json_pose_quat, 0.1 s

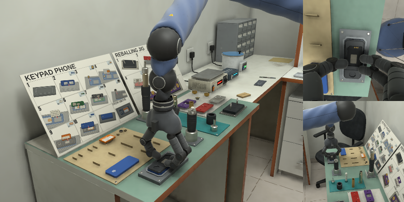R 582 -58 20, 0 0 -100, -98 19 0, 25, tips 0 -24 156, 15 23 158, -15 23 157. Camera 268 654 508, 41 -84 -35, -90 -43 -3
{"arm": {"position": [0.582, -0.058, 0.020], "rotation": [0.002, 0.636, -0.772, 0.001], "gripper": 0.025, "thumb": [0.000, -0.024, 0.156], "index": [0.015, 0.023, 0.158], "middle": [-0.015, 0.023, 0.157]}}

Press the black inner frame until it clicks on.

{"arm": {"position": [0.582, -0.058, 0.017], "rotation": [0.004, 0.632, -0.775, 0.003], "gripper": 0.019, "thumb": [0.000, -0.021, 0.156], "index": [0.015, 0.020, 0.158], "middle": [-0.015, 0.021, 0.158]}}
